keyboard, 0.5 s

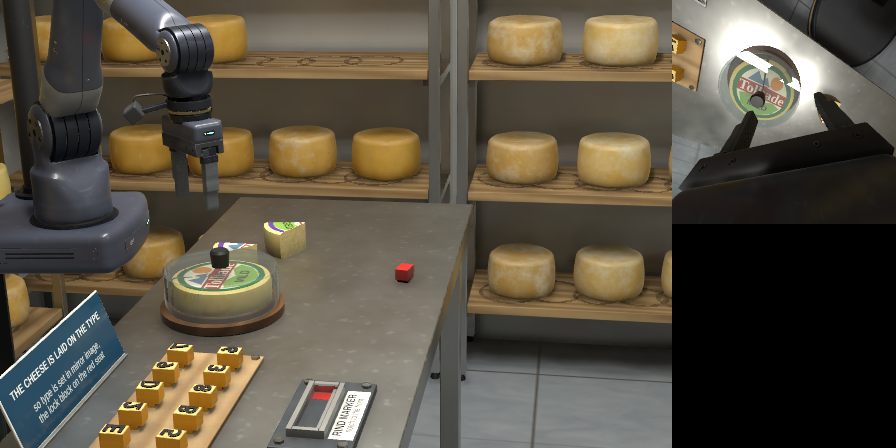R -227 479 1638, 1 100 -1, -57 1 82, 84. Base. Camera 655, -1 31 95, 100 3 0

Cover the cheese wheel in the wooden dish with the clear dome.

> a39 r11 w52 z26
